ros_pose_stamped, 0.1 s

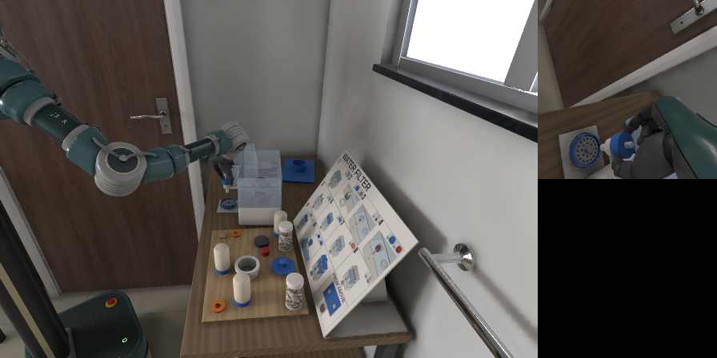R 574 -224 117, 24 2 -97, -9 100 -1, 19, tips 15 24 124, 15 72 125, 6 43 73, -10 40 64, -21 39 58. Base. Camera 138 -1043 628, 53 70 -49, 80 -60 0
pose: {position: {x: 0.5738, y: -0.2235, z: 0.1168}, orientation: {x: -0.044, y: 0.992, z: 0.003, w: 0.121}}
gripper: {position: 0.0192}
thumb: {thumb_x: 0.0147, thumb_y: 0.0236, thumb_z: 0.1244}
index: {index_x: 0.0150, index_y: 0.0722, index_z: 0.1251}
middle: {middle_x: 0.0063, middle_y: 0.0434, middle_z: 0.0731}
ring: {ring_x: -0.0098, ring_y: 0.0404, ring_z: 0.0640}
little: {little_x: -0.0212, little_y: 0.0388, little_z: 0.0579}
base: {forward: 0.0000, left: 0.0000, turn_left: 0.000}

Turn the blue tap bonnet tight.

pose: {position: {x: 0.5738, y: -0.2235, z: 0.1175}, orientation: {x: -0.065, y: 0.991, z: 0.006, w: 0.118}}
gripper: {position: 0.0013}
thumb: {thumb_x: 0.0158, thumb_y: 0.0339, thumb_z: 0.1218}
index: {index_x: 0.0160, index_y: 0.0614, index_z: 0.1230}
middle: {middle_x: 0.0063, middle_y: 0.0433, middle_z: 0.0710}
ring: {ring_x: -0.0098, ring_y: 0.0405, ring_z: 0.0628}
little: {little_x: -0.0208, little_y: 0.0393, little_z: 0.0563}
base: {forward: 0.0001, left: 0.0000, turn_left: 0.000}
